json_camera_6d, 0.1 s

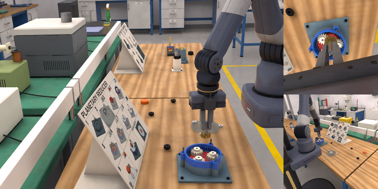R 216 105 1134, 3 93 37, 100 -6 7, 11. Base. Camera 655, -3 -93 -36
{"arm": {"position": [0.216, 0.105, 1.134], "rotation": [-0.093, -0.361, 0.928, 0.995, -0.065, 0.074], "gripper": 0.011}, "base": [0.000, 0.000, 0.000]}

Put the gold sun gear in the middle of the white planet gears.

{"arm": {"position": [0.204, 0.134, 1.105], "rotation": [-0.078, -0.355, 0.932, 0.996, -0.059, 0.061], "gripper": 0.000}, "base": [0.000, 0.000, 0.000]}
